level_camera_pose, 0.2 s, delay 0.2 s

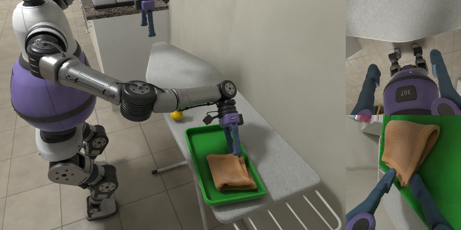R 208 644 524, 14 58 -80, -9 82 57, 30. L -105 431 1014, 0 100 0, 36 0 -93, 100. Camera 1563, 0 68 74, 100 0 0
R552661381514558420491582557030 L474608504500600500536500407100

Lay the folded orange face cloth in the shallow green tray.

R550656387514562423490579561030
